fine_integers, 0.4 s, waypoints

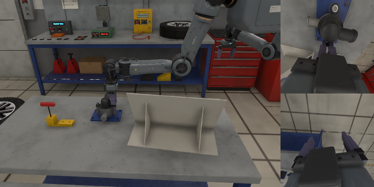R 527 -170 1056, 9 1 -100, 0 -100 -1, 94. L 183 690 959, 0 0 -100, 97 -24 0, 12. Base. Camera -866 709 1554, 87 -14 -47, -17 -98 -2
52689,-16997,105556,-31245,0,-1449,9400,18277,68963,95910,-24700,-19396,1,1224,0,0,0

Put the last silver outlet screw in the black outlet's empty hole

52684,-16997,105555,-31245,0,-1447,9400,18240,68894,95385,-24702,-19399,33,4424,-1,-3,0
